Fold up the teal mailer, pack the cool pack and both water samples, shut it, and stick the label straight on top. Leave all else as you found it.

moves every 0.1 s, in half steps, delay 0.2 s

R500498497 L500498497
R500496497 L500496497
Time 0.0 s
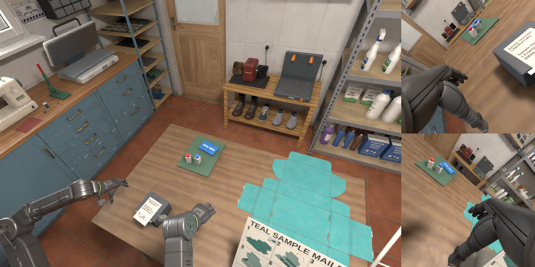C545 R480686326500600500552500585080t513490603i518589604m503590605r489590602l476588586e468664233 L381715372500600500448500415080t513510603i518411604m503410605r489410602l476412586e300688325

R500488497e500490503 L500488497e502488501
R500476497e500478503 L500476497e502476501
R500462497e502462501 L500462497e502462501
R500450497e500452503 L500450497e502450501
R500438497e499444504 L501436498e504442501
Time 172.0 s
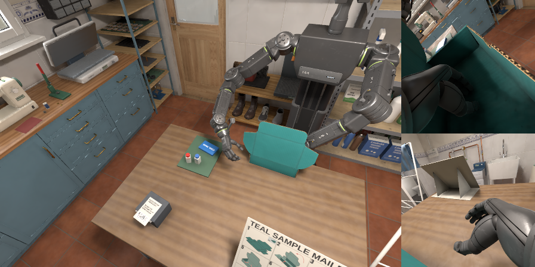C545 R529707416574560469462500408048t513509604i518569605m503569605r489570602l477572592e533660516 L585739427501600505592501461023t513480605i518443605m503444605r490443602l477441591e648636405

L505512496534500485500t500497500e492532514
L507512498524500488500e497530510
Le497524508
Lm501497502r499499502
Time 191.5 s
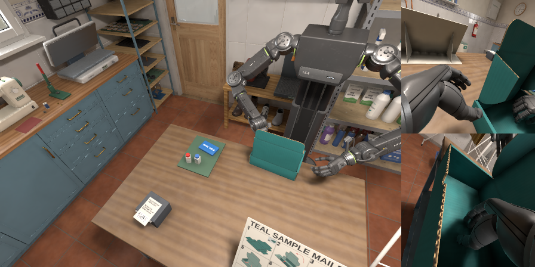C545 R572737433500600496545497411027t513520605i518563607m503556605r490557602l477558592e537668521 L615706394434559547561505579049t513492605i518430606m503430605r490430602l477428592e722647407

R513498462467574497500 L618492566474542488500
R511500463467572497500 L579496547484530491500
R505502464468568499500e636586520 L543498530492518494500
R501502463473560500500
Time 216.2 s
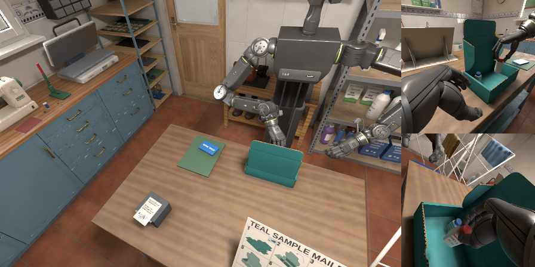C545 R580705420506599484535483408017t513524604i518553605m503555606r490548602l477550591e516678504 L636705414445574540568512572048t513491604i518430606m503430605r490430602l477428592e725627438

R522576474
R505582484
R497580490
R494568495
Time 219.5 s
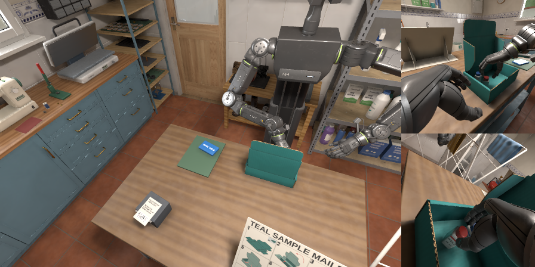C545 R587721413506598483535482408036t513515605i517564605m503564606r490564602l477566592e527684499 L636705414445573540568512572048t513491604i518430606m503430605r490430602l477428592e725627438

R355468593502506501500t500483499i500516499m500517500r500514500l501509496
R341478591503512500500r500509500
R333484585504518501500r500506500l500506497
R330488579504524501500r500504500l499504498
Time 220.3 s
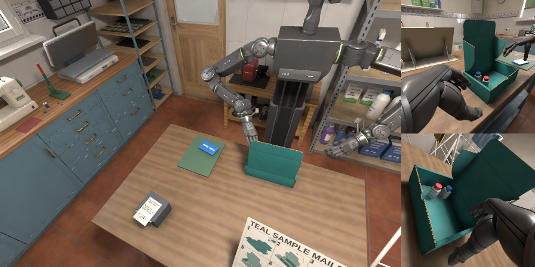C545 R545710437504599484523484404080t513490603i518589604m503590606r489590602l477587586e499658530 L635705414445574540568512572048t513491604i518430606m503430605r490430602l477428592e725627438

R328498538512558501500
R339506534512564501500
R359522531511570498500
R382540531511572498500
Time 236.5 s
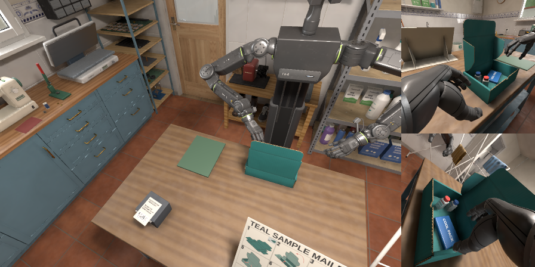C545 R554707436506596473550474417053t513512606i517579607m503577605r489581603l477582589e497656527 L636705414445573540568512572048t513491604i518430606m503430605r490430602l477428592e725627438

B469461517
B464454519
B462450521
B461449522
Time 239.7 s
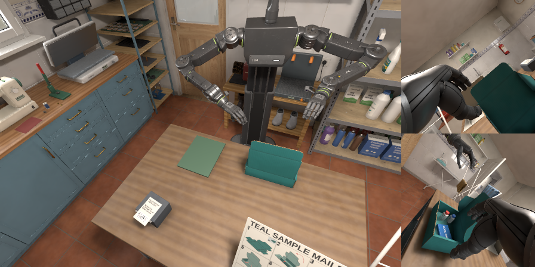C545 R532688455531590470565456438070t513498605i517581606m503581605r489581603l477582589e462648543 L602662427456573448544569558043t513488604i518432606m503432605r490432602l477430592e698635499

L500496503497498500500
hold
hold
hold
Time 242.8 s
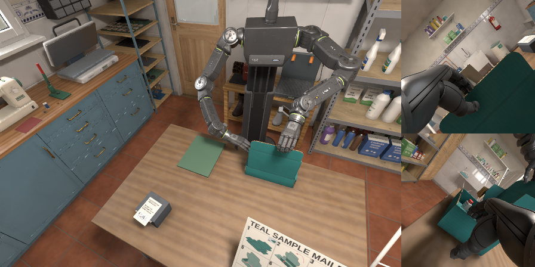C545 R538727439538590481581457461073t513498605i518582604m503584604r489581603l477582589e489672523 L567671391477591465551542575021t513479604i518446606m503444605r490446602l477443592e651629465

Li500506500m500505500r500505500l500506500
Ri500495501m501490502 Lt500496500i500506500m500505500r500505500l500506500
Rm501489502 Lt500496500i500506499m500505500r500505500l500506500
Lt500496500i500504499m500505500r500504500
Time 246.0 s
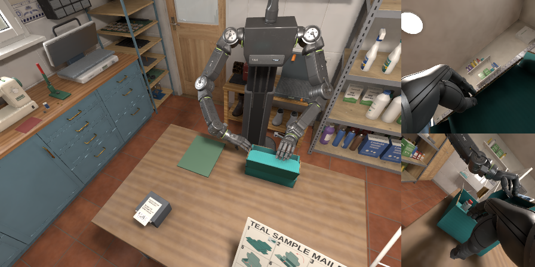C545 R538726439538590481581457461071t513498605i518580605m503583605r489581603l477582589e489672522 L568689394450542424523591534003t512472605i520456606m504455605r489457603l477461592e646675487

L521482548507502498500
Ri500501499m501481499 L523476552511502496500t500506500i501490499m500493501r501493499l499490501e531530551
L522470557513504492500t501512500i499479497m500488501r500482500l499483500
Rm501481499 L522462564520506490500t500503501i498488497m500496501r500493500l500493500
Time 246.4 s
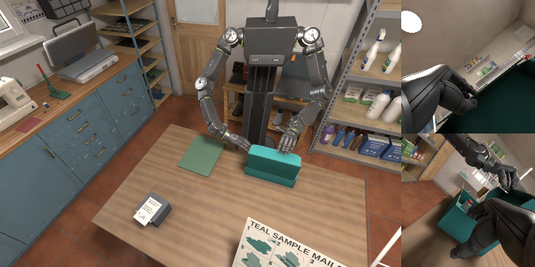C545 R538726439538590481581457461071t513498605i518580606m503582605r489581603l477582589e489672522 L571686401450545426525589538006t512474604i520456606m503454604r489455603l477457591e651681494

L523454570532510484500t500504500i497486496m500495500r500493500l501492499
Rm501481500 L521448568546510479500t500506500i498493501m501492500r500493499l500490500
L513444550558512473500t500513500i499491502m500487500r500488500l499486500
Ri500500501 L501440526566512469500t500513500i500492502m500486500r500486500l500485500
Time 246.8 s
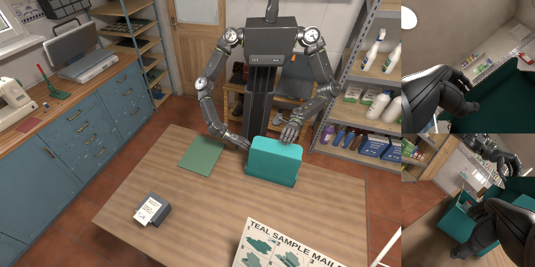C545 R539726439538590481581457461071t513498605i518581605m503581605r489581603l477582589e489672522 L574680410451553431529585544026t512481605i518440603m503445605r489444603l477445592e663677494

Ri500499501 L489432502571512469500t500508500m500490500
L483430492564512471500t500502500
L486444492547508481500
Rm501482501 L492466497527506488500
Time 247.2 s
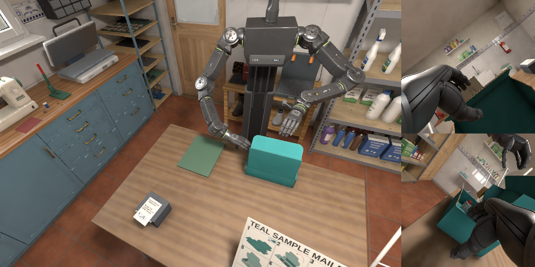C545 R539726439538590481581457461071t513498605i518582605m503581605r489581603l477582589e489672522 L575672415456577454542563565052t512494605i517429605m503430605r489429602l476427592e673651480

L497484500
hold
hold
hold
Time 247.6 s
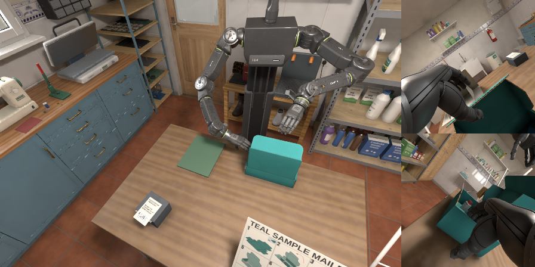C545 R538726439538590481581457461071t513498605i518581605m503581605r489581603l477582589e489672522 L573666415463588472550544574053t512494605i517428605m503428605r489428602l477426592e671636474

Ri500499500
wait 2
Ri500499500 L500502500
hold
Rm501483500
Ri500499500
hold
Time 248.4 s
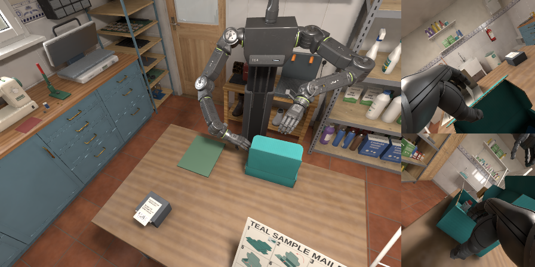C545 R538726439538590480581457461070t513498605i518581605m503581605r489581603l477582589e489672522 L573666415463589473550544574053t512494605i517428605m503428605r489428602l477426592e671635474

hold
L482506471506500499500t500502500i500498500m500498500r500497500l500498500
L466512442511500496500
L453516417515500494500r500498500e415470456
L449516409516500492500
L451518415513500492500
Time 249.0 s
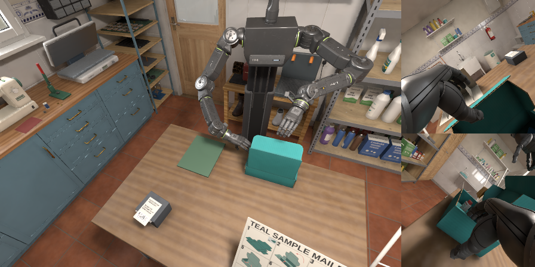C545 R539726439538590480581457461070t513498605i518581605m503581605r489581603l477582589e489672522 L571667410464590476551541576056t512495605i518426605m503426605r489425602l477424591e668635472

L460518430510500493500
Rm501483500 L476526459506500495500
L494532491
L511536528
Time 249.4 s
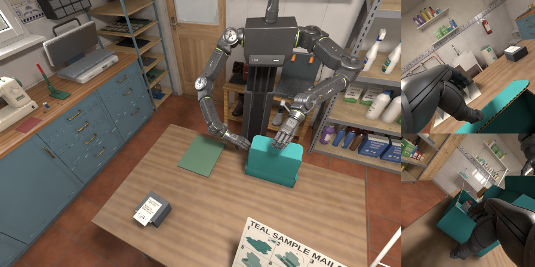C545 R538726439539590480581457461070t513498605i518581605m504581605r489581603l477582589e489672522 L563670398468593483553532578057t512496605i518426605m503426605r489425602l477424591e653630466

L525534556
L532538574
L535544579499500502500e562536527
L533552580e558536529
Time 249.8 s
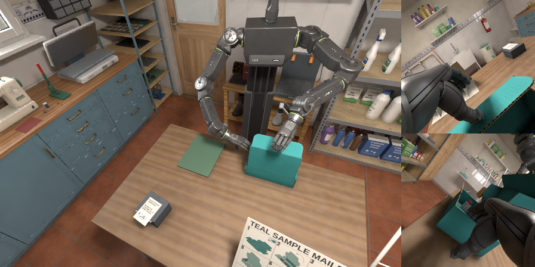C545 R538726439539590480581457461070t513498605i518581605m504581605r489581603l477582589e489672523 L565676402469594484553531579056t513495605i518426605m503426605r489425602l477424591e653633466

Rm501484500 L531558576
L529566572503500500500
L528572566
L525578559t500502499
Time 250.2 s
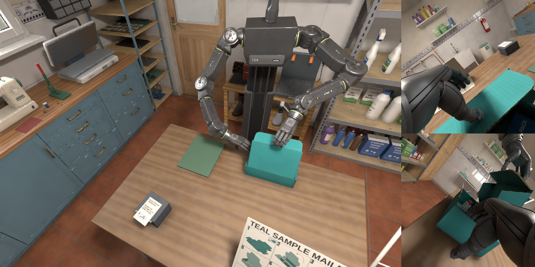C545 R539726439539590480581457461070t513498605i518581605m503581605r489581603l477582589e489672522 L570683414468593483553532579055t512494605i518426605m503426605r489425602l477424591e663638471

Ri499500501 L523582552500500500500
L519592542499500502500t500501500
L512598524498500503500m499499502
L502592501498500503500
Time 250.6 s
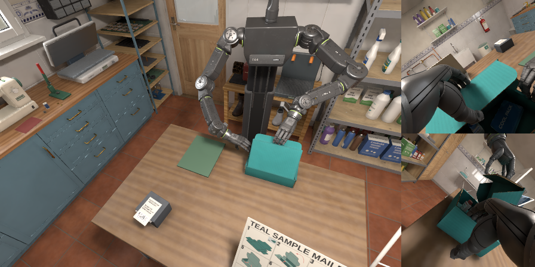C545 R539726439538590480581457461071t513498605i517581606m502581605r489581603l477582589e489672522 L575692424467593482552534578056t512496604i518426605m504427603r490427602l477424591e669646476

Ri501499500 L490578483t500499500m499495502r499496500
Rm502483500 L484564471505500496500m499493502
Ri501500499 L483554467510500493500m499490503
L484536471510500493500m499489503r501500500
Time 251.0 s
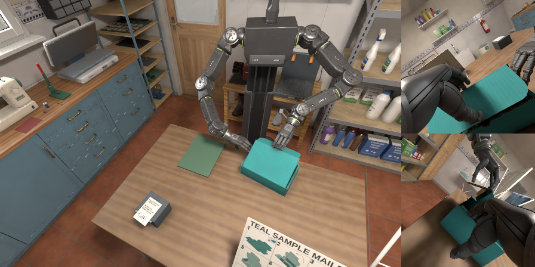C545 R539726439538590481581457461071t513498605i517580606m503582605r489581603l477582589e489672522 L575705424465592480552537577054t512496604i518426605m503432604r489425602l477424591e670655481

Lm499489502
Rm501482500 Lm500496500r500501500
Lm501502499
Rm500481500 Lt500494501i500502501m501498499
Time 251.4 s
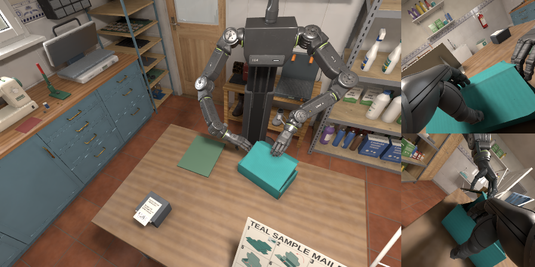C545 R538726439539590481581457461071t513498605i518581605m505582605r489581603l477582589e489672522 L573711420468594484553531579060t512496604i518426605m502421607r490424602l477424591e664656478

Lt500491500i500504500m501499499r500502500
R498512506 Li500504500m500499499
R495498506504502505500m501480499
R491484506504506505500 Lt500493500i500505500m500503500
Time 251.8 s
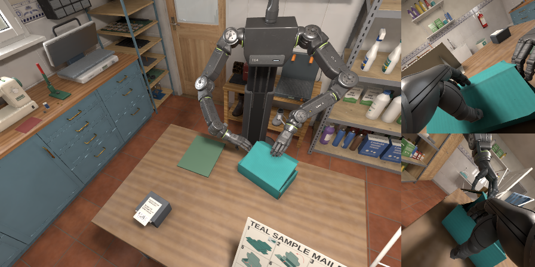C545 R539726439538590481581457461071t513498605i518581605m504582605r489581603l477582589e489672522 L573711420469594484553531579055t512492605i518429605m503420606r490425602l477424591e664655478

R483478500504520505500 Lt500497500i500501500m500503500l500503500
R477478490503536502500m500491500 Lt500495500i500504500l500506500
R474480481502548501500m499512501 Lt500497500l500506500
R475486474500556500500m499516501 Lt500498500m500501500
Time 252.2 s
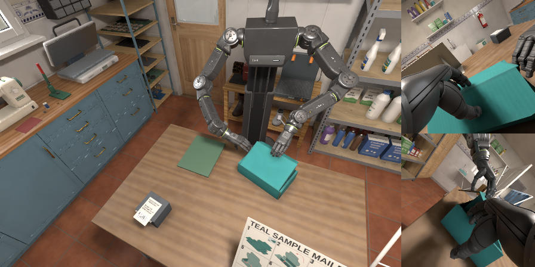C545 R537725439536591480580459456062t513498605i518581605m505564604r489581603l477582589e487672524 L573711420469594484553531579048t512488604i518431605m503423605r490426602l477427592e664655478

R473492470500556500500m499513500e475478506 Ll500502500
R473496467498550499500e482476494
R477504468498534499500 Lt501500500
R480514473
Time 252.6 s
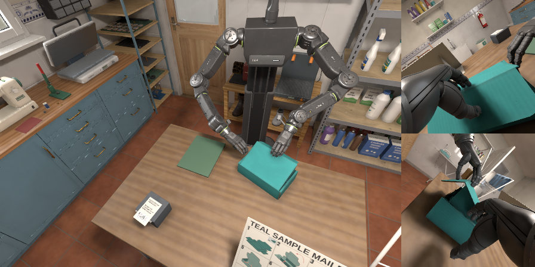C545 R532723434528592472564460434070t513498605i518581605m503579606r489581603l477582589e482669527 L573711420469594484553531579046t512487605i518432605m503424605r490426602l477431592e664655478

R487524480 Li500501500
R493532490 L499500504500502500500
R498526499 L490496513500508500500
R499518502499502502500 L480494523500516500500t500501500e494478485
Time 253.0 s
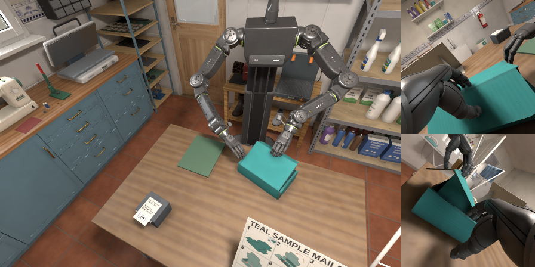C545 R529725430525592469556460428070t513498605i518581605m503581605r489581603l477582589e482668526 L573711420469594484553531579047t513488605i518432605m503424605r490426602l477432592e664655478

L471492528500522500500e490476483
Rm499497501 L468490529500526500500
L468490529500526500500
Rm499495502 L469490532502526501500
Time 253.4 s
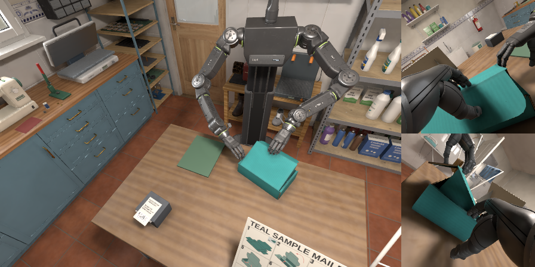C545 R529726430526591467556458428072t513498605i518581605m504584604r489581603l477582589e484671526 L570710424468594486559531574047t512488605i518432605m503424605r490427602l477432592e664653476

L469490532502526501500
Ri499500501m498494502 L469490532502526501500
L478492523
Rm498494502 L488494513500512500500
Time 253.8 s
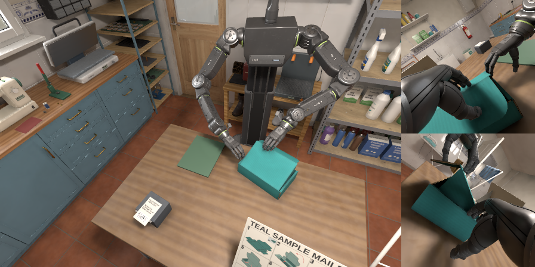C545 R529726430526591466555458428072t513498605i518581605m504583604r489581603l477582589e484671526 L565708429466594491569531566048t512489605i518433605m503424605r490427602l477432592e662649474

Rm498493502
hold
hold
Ri500501499m498492502
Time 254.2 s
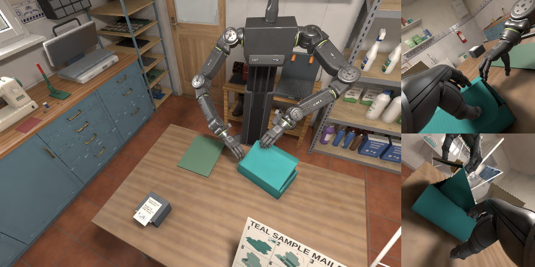C545 R529726430526590466556457429071t513498605i517580606m504583605r489581603l477582589e484671526 L563707431465594494573531561048t512489605i518433605m503424605r490427602l477432592e661646472

L498502499
Rm498492501 L492506494494498508500
Rm498492501 L488512489485498516500
L485516484482498521500t500506500i500493500r500499500l500498500
Rm498492501 L487520480483498520500i500493500l500493500
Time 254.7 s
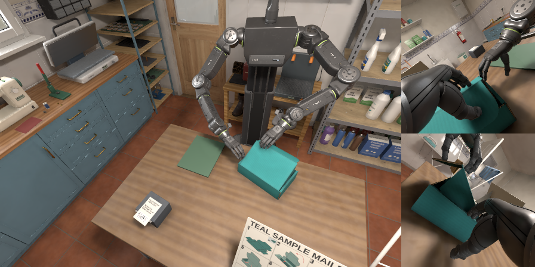C545 R529726430526590466556457429071t513498605i517581605m503582605r489581603l477582589e484671526 L563707431465593493573532561048t512489605i518433605m503424605r490427602l477432592e660647472

L484522478t500503500i500496500m500503500r500501500l500494500
L480520477498498503500t500502500i500498500m500502500r500499500l500495500
Rm499491502 L475518476508500493500
L475514476514500485500t499499500
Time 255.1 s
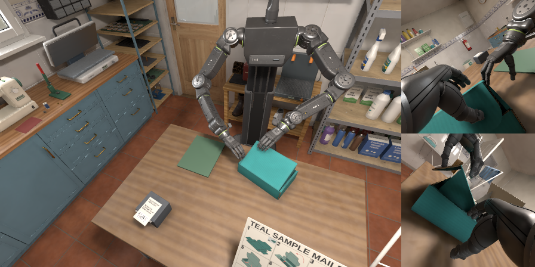C545 R529726430526590466556457429071t513498605i517581605m503582605r489581603l477582589e485671526 L560709428456588486569544558058t513496605i518427605m503425605r490426602l477426592e660657477

L482508481511500486500
L490504487t499495500
Lt499493501
Rm499491501
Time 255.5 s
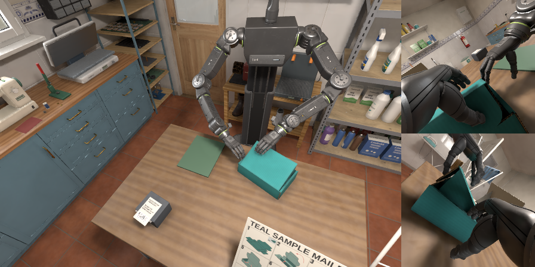C545 R529726430526590466556457429071t513498605i517581605m503582605r489581603l477582589e485671526 L557712425460591490571538560062t513501604i518426606m503426605r490425602l477425592e653653472

R500514500 Lt499492501
L500502497500500500500t499492500
Lt498491500
Rm500491501
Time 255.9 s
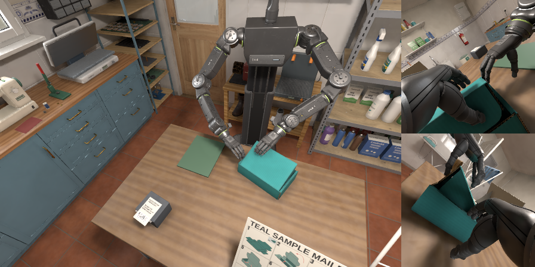C545 R529726430526590466555457429071t513498605i517581605m503581605r489581603l477582589e485671526 L557712425462592491571536560060t513499605i518426606m503426605r490425602l477425592e652651471

hold
Lt498493500
L498502499
L500510500
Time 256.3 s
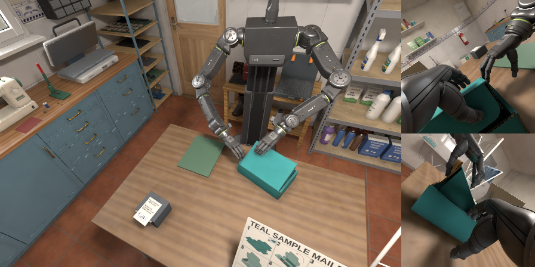C545 R529726430526590466555457429071t513498605i517581605m503581605r489581603l477582589e484671526 L557712425462592491571535560057t513496604i518426606m503426605r490425602l477425592e652651471

L500520503501498498500
L504528505504498495500t497494500
L505528506506498492500
L505522506
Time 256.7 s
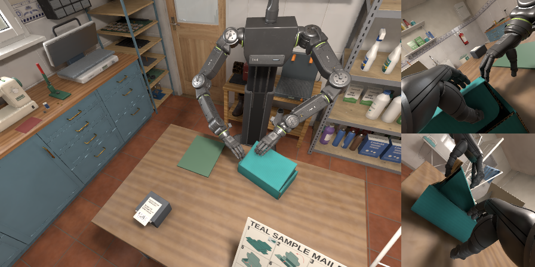C545 R529726429526590466555457429071t513498605i517581605m503581605r489581603l477582589e484671526 L557713425462592491571535561056t513495604i518426606m503426605r490425602l477425592e652651471

hold
Lt499495500
hold
Lm500503501
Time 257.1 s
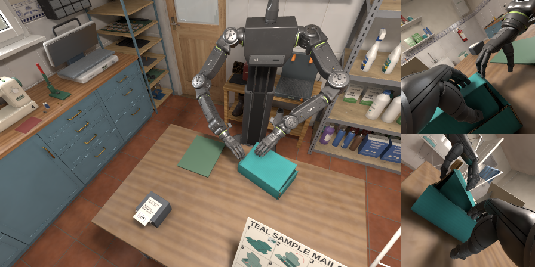C545 R529726430526590466555457429071t513498605i517581605m503581605r489581603l477582589e484671526 L557716426465593492572532562058t512495604i518425605m503424605r490425602l477425592e651652471

Lm500504501
L502504501502500501500
L513508502494502508500t500495501m500504501
L528512506487504518500m500505501
L540516510479506522500m500506500
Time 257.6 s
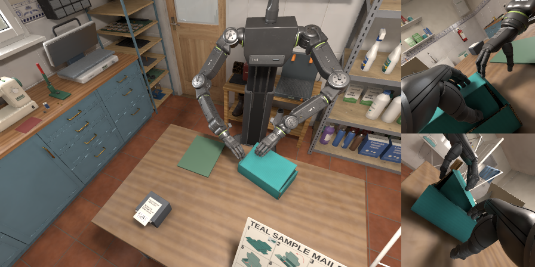C545 R529726429526590466555457428071t513498605i517581605m503581605r489581603l477582589e484671526 L558716426465593492572532562058t512495604i518425605m503424605r490425602l477425592e651652471

L548518513477504520500t500499500i500498500m500504500r500498500l500497499
Rm499490501 L544520515478500506500t500503499m500503499
L537524518479494492500t501506499
L528528519486490479500
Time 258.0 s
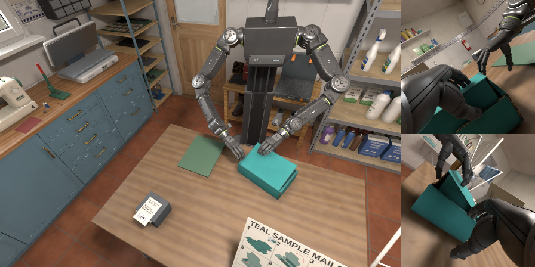C545 R529726429526590466555457429071t513498605i517581605m504581605r489581603l477582589e484671526 L562718427455588484569545556055t512492605i518425606m504424606r490424602l477424591e658661478

L521532518492488474500m499503499
L515536516498492476500t500502500
R499510502 L512538511503494482500
R494492505m499490501 L507530508504498488500
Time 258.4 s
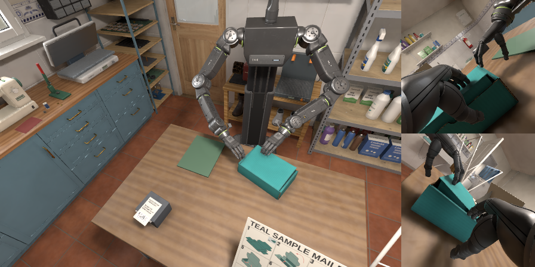C545 R529726429526590466555457429071t513498605i517581605m503581605r489581603l477582589e484671526 L567722430464590476571543556060t513497604i518423605m503424605r490423602l477422591e662667485

R489472512t500502500i500497500m500492501r500499500l500498501 L505516504t500496500i500502500m500504500r500504500l500503501
R486456522502508501500t500507500i500491500m500492500r500493500l500493503 L504490498504504495500i500504500l500504501
R486442535497516500500t500511500i500487500m500495499r500489500l500489502e437440517 L506470495505508494500t500499500i500499500m500501501r500504500
R494442548495522496500t500510500i500495500m500495499r500489500l500492502e446464542 L509454492506512492500t500493500i500504500m500503501r500505500l500503500
